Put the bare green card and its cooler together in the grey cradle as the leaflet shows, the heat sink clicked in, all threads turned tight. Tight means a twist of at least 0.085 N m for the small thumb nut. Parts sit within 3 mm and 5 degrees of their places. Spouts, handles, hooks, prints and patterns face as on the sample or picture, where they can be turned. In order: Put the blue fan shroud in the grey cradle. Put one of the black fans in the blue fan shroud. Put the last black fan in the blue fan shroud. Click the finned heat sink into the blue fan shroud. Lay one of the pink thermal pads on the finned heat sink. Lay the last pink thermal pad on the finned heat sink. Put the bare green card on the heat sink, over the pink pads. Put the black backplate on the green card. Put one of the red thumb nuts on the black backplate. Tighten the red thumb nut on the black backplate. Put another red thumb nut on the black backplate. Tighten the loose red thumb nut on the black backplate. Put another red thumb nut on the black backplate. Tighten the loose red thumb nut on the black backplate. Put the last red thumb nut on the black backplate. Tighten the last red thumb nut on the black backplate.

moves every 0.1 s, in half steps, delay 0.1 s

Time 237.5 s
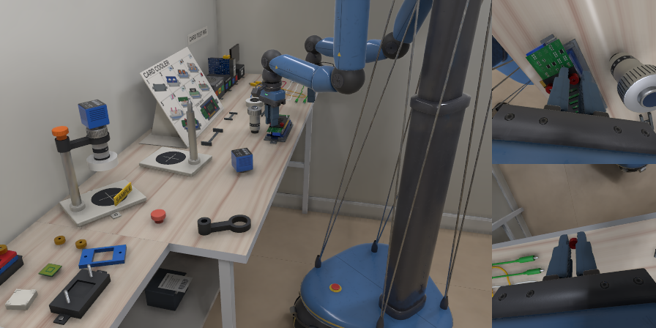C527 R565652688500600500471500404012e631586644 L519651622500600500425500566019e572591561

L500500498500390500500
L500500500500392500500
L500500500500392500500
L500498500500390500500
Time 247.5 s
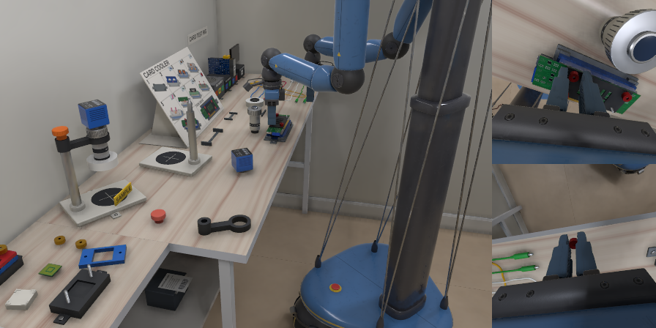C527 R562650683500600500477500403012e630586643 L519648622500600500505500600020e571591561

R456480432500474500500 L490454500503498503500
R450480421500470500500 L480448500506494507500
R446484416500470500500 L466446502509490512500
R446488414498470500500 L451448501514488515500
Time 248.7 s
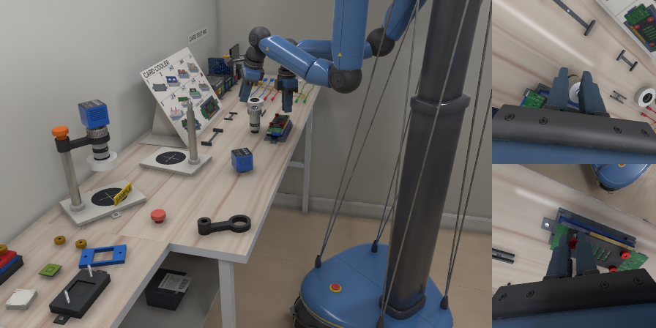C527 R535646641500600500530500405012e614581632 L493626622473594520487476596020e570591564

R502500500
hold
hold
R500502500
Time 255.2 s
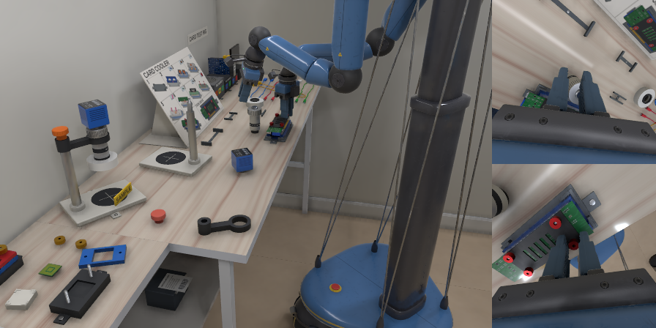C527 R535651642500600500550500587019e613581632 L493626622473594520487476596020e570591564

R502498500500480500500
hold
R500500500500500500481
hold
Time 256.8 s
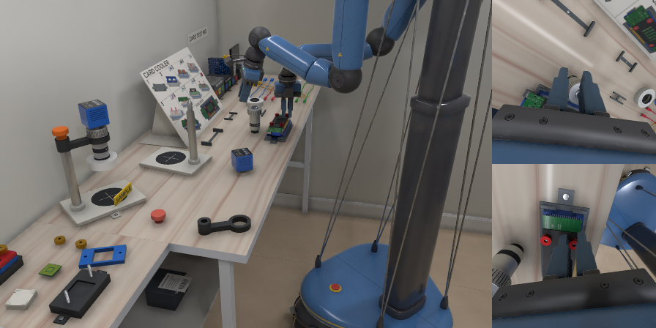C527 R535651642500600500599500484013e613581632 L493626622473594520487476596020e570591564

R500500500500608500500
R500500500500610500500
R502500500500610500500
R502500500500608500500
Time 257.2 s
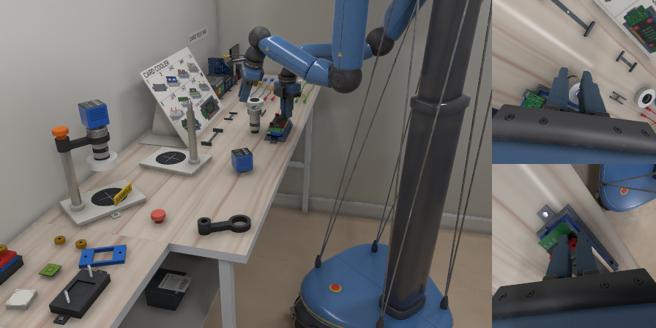C527 R535651642500600500546500411013e614581632 L493626622473594520487476596020e570591564

R502500500500608500500
R502500500500610500500
R502500500500610500500
R502500500500608500500
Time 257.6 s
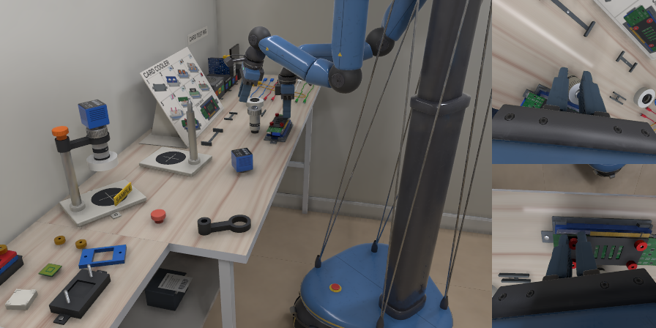C527 R535651642500600500474500403013e614581632 L493626622473594520487476596020e570591564

R502500498500608498500
R502500498500608498500
R502500498500608500500
R502500500500610500500
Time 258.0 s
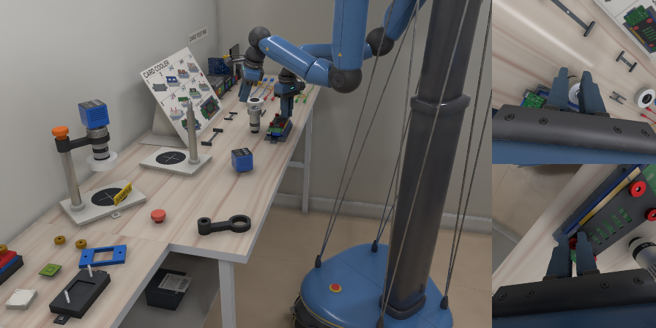C527 R535651642500600500411500454013e614581632 L493626623473594520487476596020e570591564

R502500500500610500500
R500500498500608500500
R500500498500608500500
R500500500500608500500
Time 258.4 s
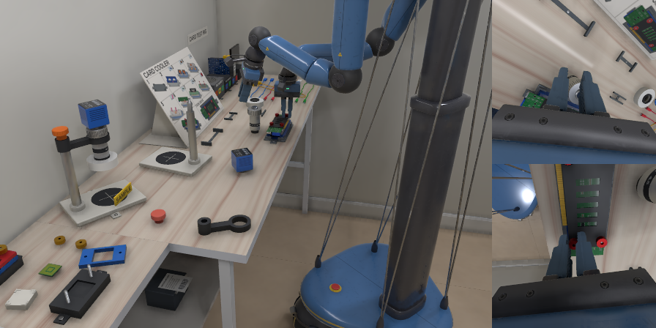C527 R535651642500600500406500535013e614581632 L493626622473594520487476596020e570591564

R500500500500610500500
R500500500500610500500
R500500500500608500500
R500500500500600500510
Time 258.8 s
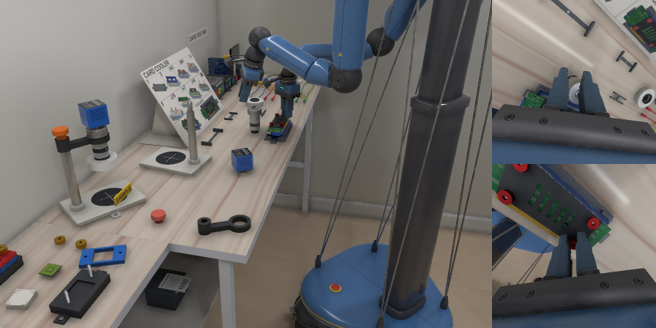C527 R535651642500600500463500593013e614581632 L493626622473594520487476596020e570591564

R500500500500562500506
R500500500500522500500
hold
hold
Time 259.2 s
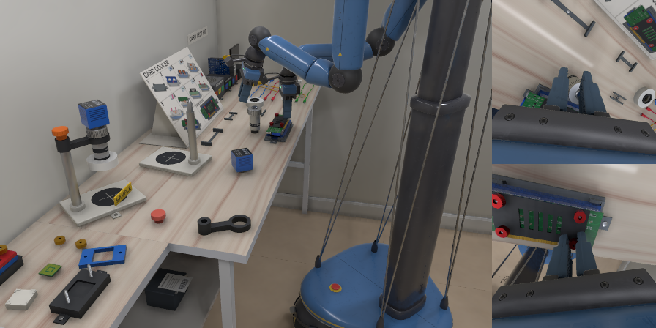C527 R535651642500600500490500600019e614581632 L493626622473594520487476596020e570591564

hold
R500500500500492500500
R500498500500454500500
R500498500500412500500
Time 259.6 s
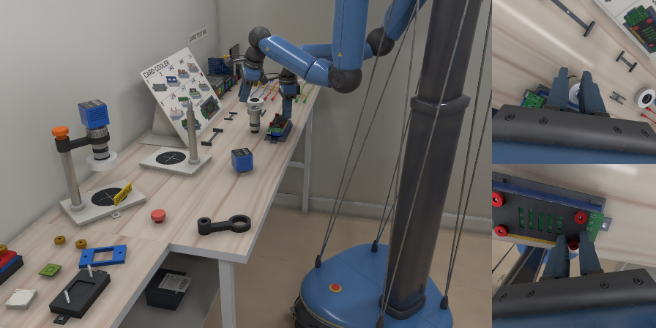C527 R535651642500600500475500597019e614581632 L493626622473594520487476596020e570591564

R500500500500394500500
R500500500500392500500
R500500500500392500500
R500500500500390500500
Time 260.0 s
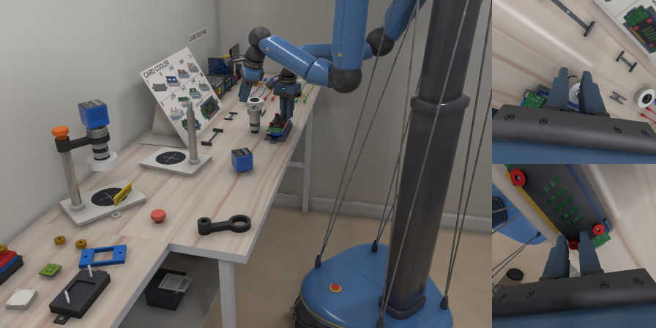C527 R535651642500600500412500548019e614581632 L493626622473594520487476596020e570591564

R500498500500390500500
R500498500500392500500
R502500500500392500500
R502500500500392500500
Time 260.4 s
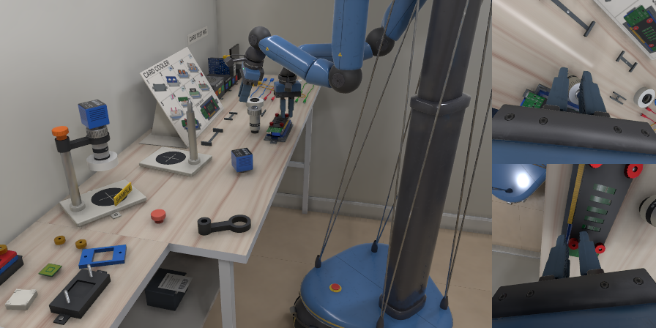C527 R535651642500600500406500467019e614581632 L493626622473594520487476596020e570591564

R500500500500390500500
R500500500500390500500
R500498500500392500500
R500498500500392500500
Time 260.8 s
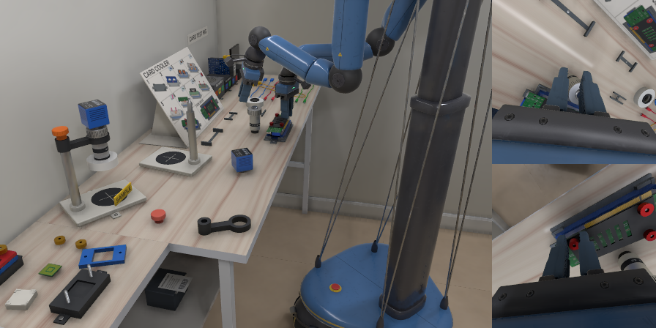C527 R535651642500600500461500408019e614581632 L493626622473594520487476596020e570591564

R500500500500392500500
R500500500500392500500
R500500500500390500500
R500500500500390500500
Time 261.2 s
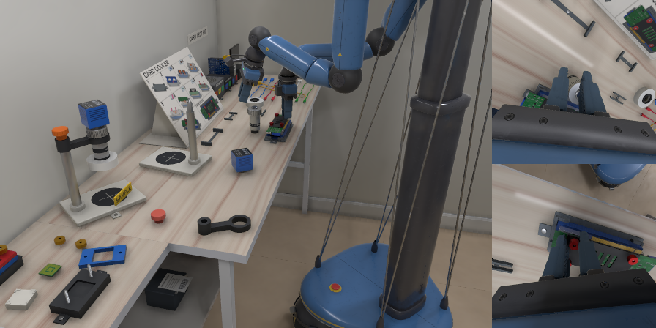C527 R535651642500600500542500409019e613581632 L493626622473594520487476596020e570591564

R500500500500392500500
R500498500500392500500
R500498498500390500500
R500498498500390500500
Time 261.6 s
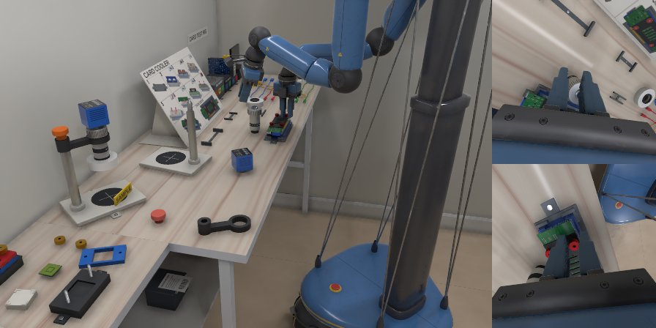C527 R535651641500600500598500481019e613580632 L493626622473594520487476596020e570591564

R502500500500392500500
R500500500500392502500
R500500500500392502500
R500500500500392500500
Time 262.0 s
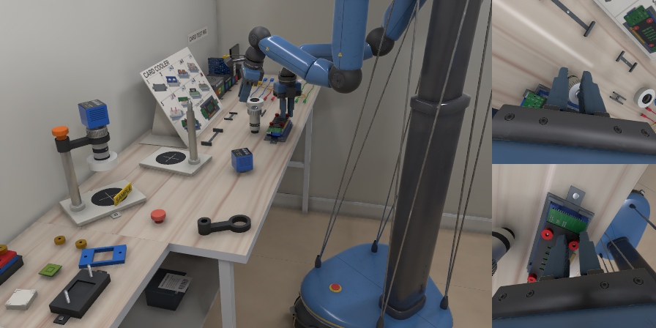C527 R535651642500600500586500551019e614581632 L493626622473594520487476596020e570591564

R502500500500390500500
R500498500500398500500
R500500500500438500500
R500500500500478500500
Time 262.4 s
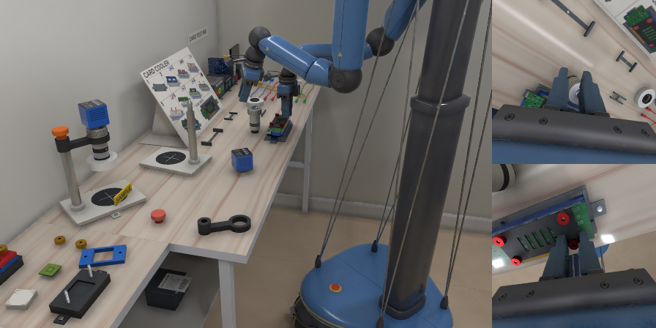C527 R535651642500600500534500594019e613581632 L493626622473594520487476596020e570591564

hold
R500498500500500500481
R500498500500502500500
R500500500
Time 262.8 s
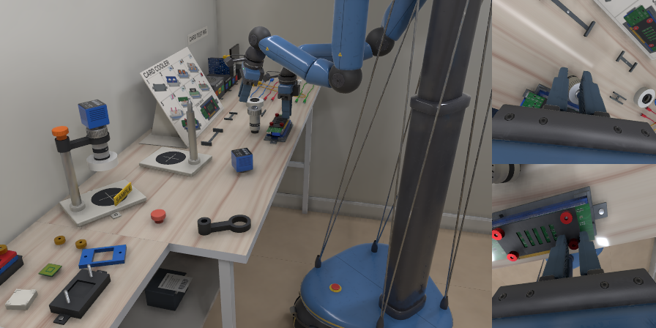C527 R535651642500600500533500594013e613581632 L493626622473594520487476596020e570591564

hold
hold
hold
R500500500500546500500
R500500500500592500500
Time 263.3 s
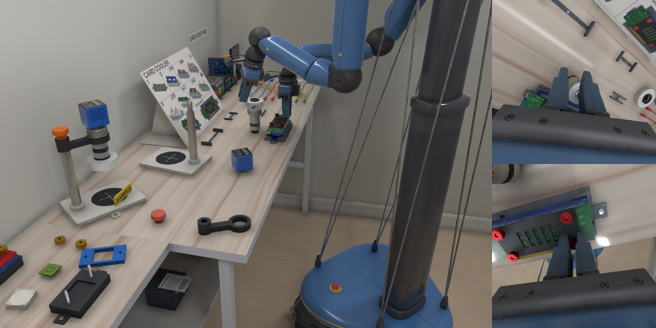C527 R535651642500600500546500589012e613581632 L493626622473594520487476596020e570591564

R500500500500608500500
R500500500500608500500
R500500500500608500500
R500500500500608500500
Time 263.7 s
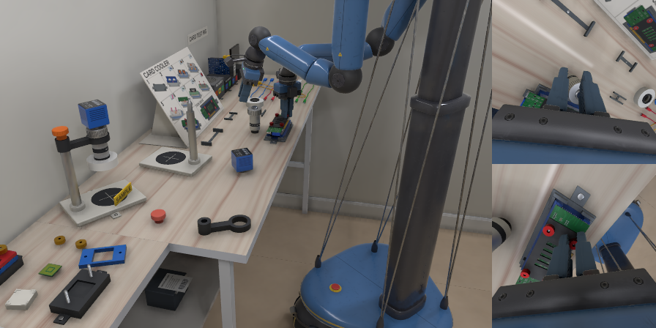C527 R535651642500600500599500516012e613581632 L493626622473594520487476596020e570591564

R500500500500610500500
R500500500500610500500
R500500500500608500500
R500500500500608500500
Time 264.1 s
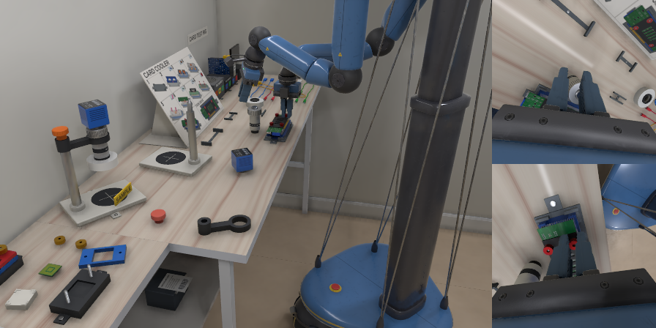C527 R535651642500600500584500446012e613581632 L493626622473594520487476596020e570591564

R500500500500608500500
R500500500500610500500
R500500500500610500500
R500500500500608500500
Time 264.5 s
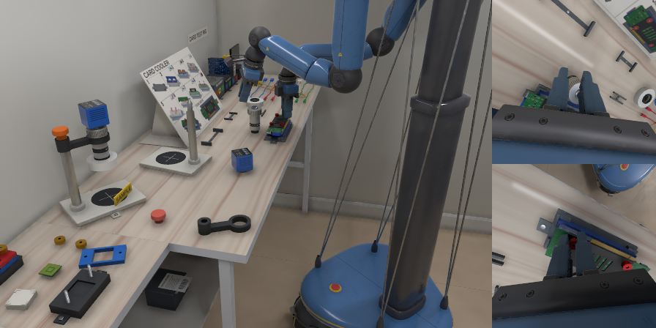C527 R535651642500600500516500401012e614581632 L493626622473594520487476596020e570591564

R500500500500608500500
R500500500500610500500
R500500500500608500500
R500500500500608500500
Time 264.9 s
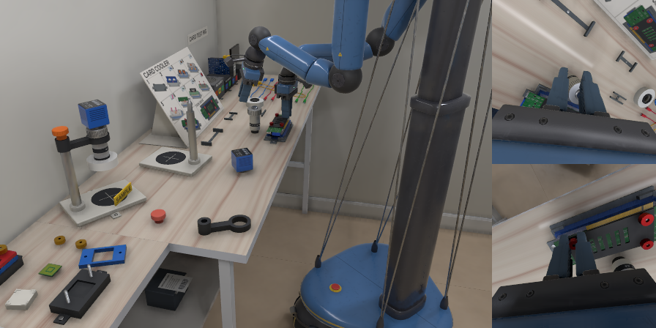C527 R535651642500600500438500422012e614581632 L493626622473594520487476596020e570591564

R500500500500610500500
R500500500500610500500
R500500500500608500500
R500500500500608500500
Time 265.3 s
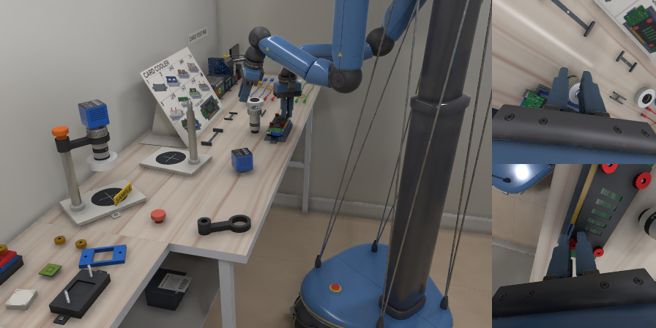C527 R535651642500600500400500494012e613581632 L493626622473594520487476596020e570591564

R500500500500610500500
R500500500500610500500
R500500500500608500500
R500500500500608500500
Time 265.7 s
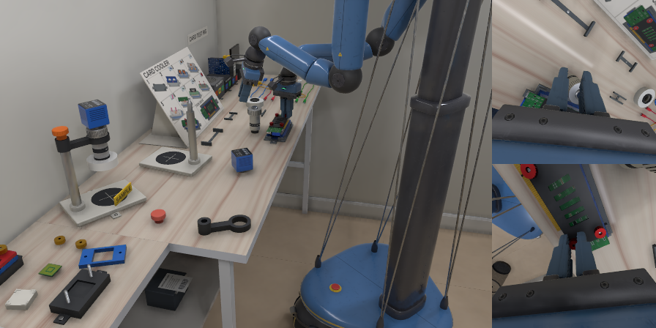C527 R535651642500600500428500570012e613581632 L493626622473594520487476596020e570591564

R502500500500610500500
R502500500500602500510
R500500500500562500507
R500500500500520500500
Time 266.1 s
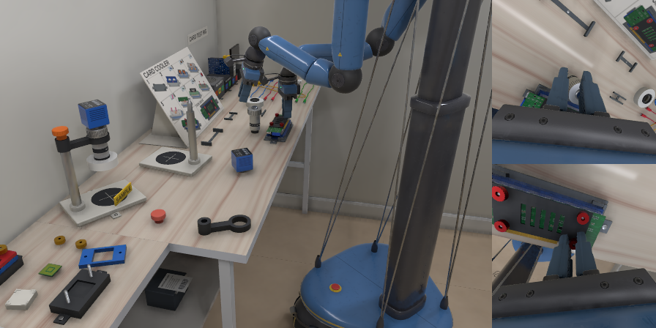C527 R535651642500600500490500599012e613581632 L493626622473594520487476596020e570591564

R500500500500504500500
hold
hold
R500500500500492500500
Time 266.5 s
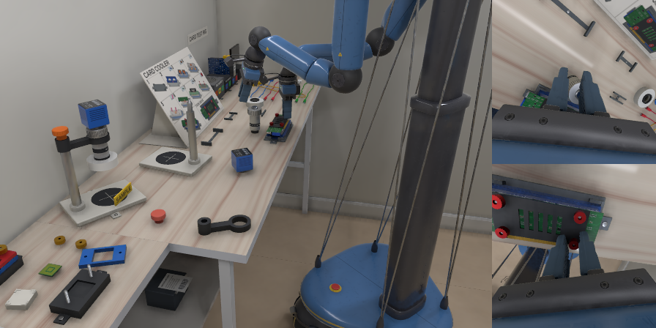C527 R535651642500600500490500600019e613581632 L493626622473594520487476596020e570591564

R500498500500452500500
R500498500500412500500
R500500500500396500500
R502500500500392500500
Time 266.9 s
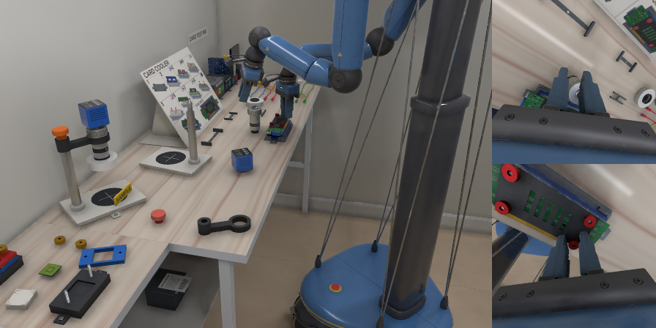C527 R535651642500600500431500573019e613580632 L493626622473594520487476596020e570591564

R502498500500390500500
R500500500500390500500
R500500500500392500500
R500500500500392500500
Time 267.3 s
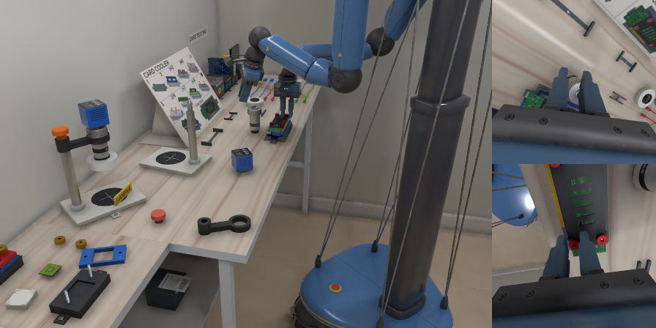C527 R535651642500600500400500508019e614581632 L493626622473594520487476596020e570591564

R500500500500392498500
R500500500500392498500
R500498500500392500500
R500498500500390500500
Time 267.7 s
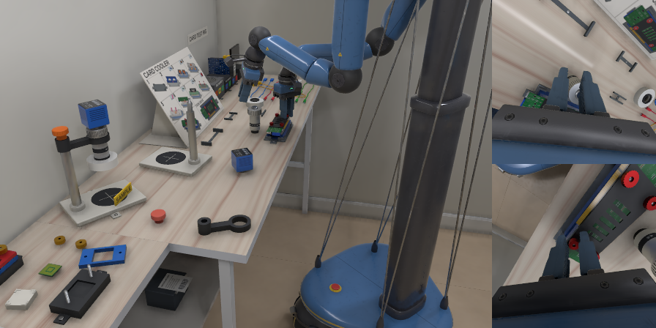C527 R535651642500600500435500424019e613581632 L493626622473594520487476596020e570591564

R502500500500390500500
R500500500500392500500
R500500500500392500500
R500498500500392500500
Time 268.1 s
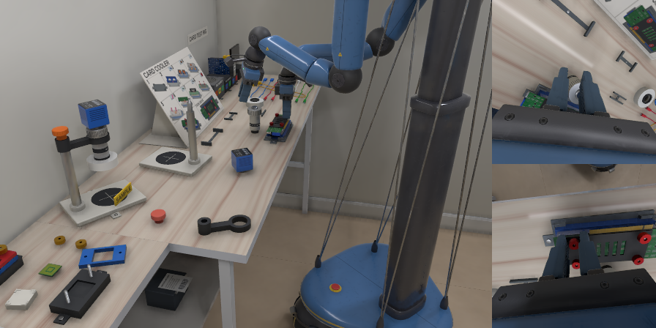C527 R535651642500600500512500401019e614581632 L493626622473594520487476596020e570591564

R500500500500392498500
R500500500500390498500
R500498500500390500500
R500498500500392500500
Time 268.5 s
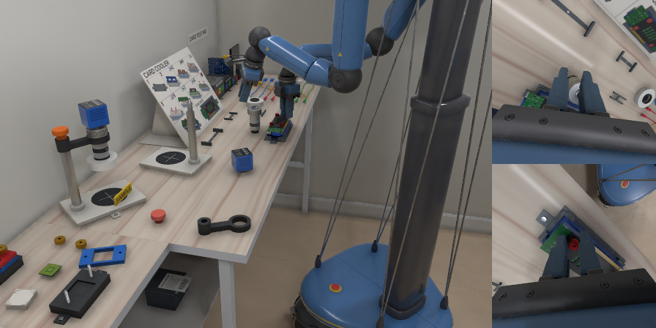C527 R535651642500600500576500435019e613580632 L493626622473594520487476596020e570591564

R502500500500392500500
R500500500498392500500
R500500500498392500500
R500500500500390500500
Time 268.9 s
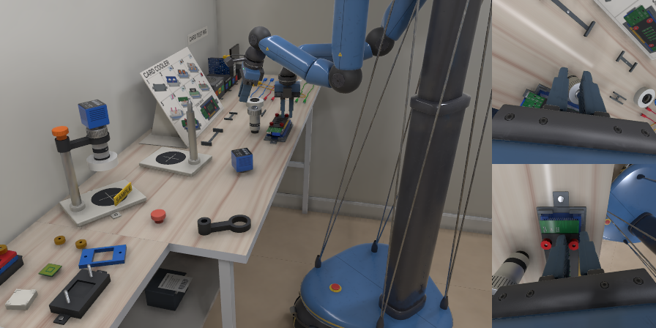C527 R535651642500600500599500511019e613580632 L493626622473594520487476596020e570591564

R500500498500390500500
R500498498500392500500
R500498500500392500500
R500500500500398500500
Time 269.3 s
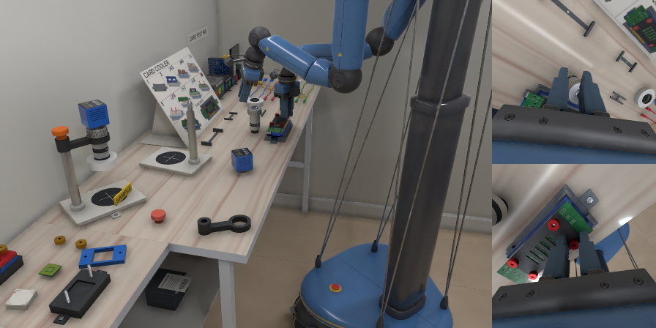C527 R535651642501600500550499587019e613580632 L493626622473594520487476596020e570591564

R500500500500438500500
R500498500500478500500
hold
R500500500500500500481
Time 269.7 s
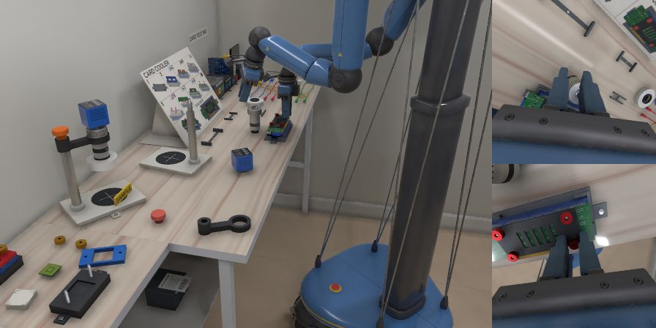C527 R535651642501600500532499595019e613580632 L493626622473594520487476596020e570591564

hold
hold
hold
hold
hold
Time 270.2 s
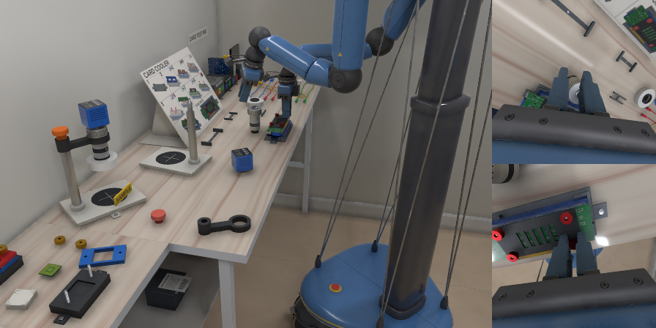C527 R535651642501600500533499595013e613580632 L493626622473594520487476596020e570591564

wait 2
R502500500500548502500
R502500500500594502500
R500500500500608500500
R500500500500608500500
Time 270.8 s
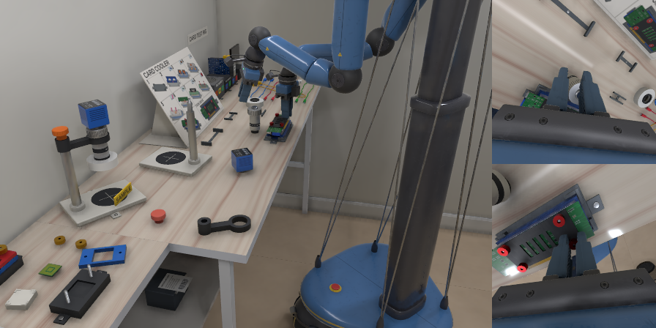C527 R535651642500600500578500563013e613580632 L493626622473594520487476596020e570591564

R500500500500608500500
R500500500500608500500
R500500500500608500500
R500500500500610500500
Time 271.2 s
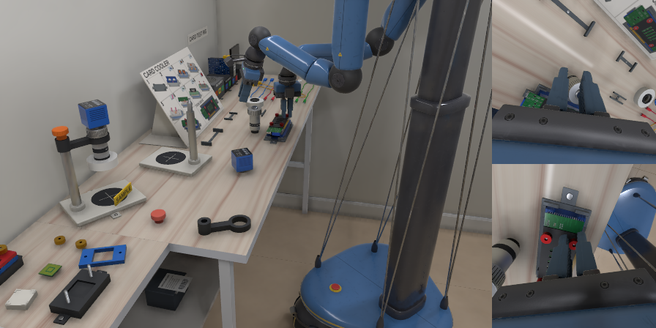C527 R535651642500600500600500495013e613580632 L493626622473594520487476596020e570591564

R500500500502610500500
R500500500502608500500
R500500500500608500500
R500500500500610500500
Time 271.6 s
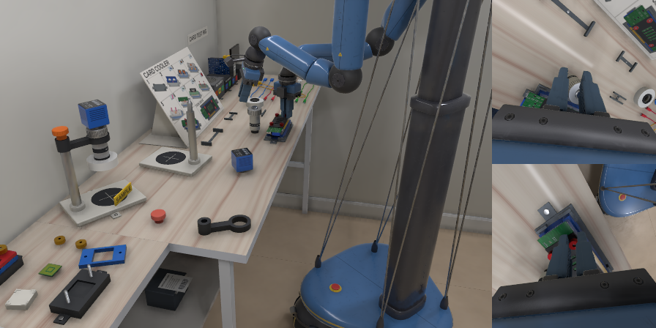C527 R535651642500600500563500423013e613580632 L493626622473594520487476596020e570591564

R500500500500610500500
R500500500500608500500
R500500500500608500500
R500500500500608500500
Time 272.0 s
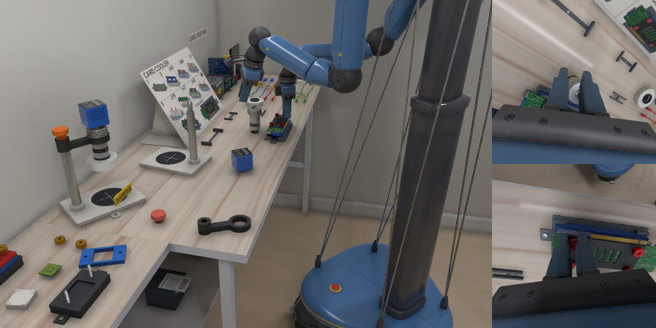C527 R535651642500600500485500401013e613580632 L493626622473594520487476596020e570591564

R500500500502608500500
R500500500502610500500
R500500500500610500500
R500500500500608500500
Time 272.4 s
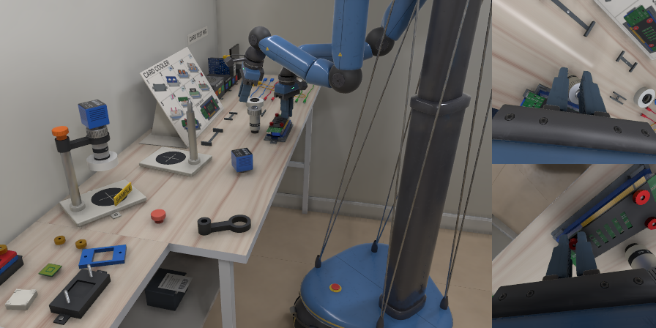C527 R535651641500600500416500445013e613580632 L493626622473594520487476596020e570591564

R500500500500608500500
R500500500500608500500
R500500500502608500500
R500500500502610500500
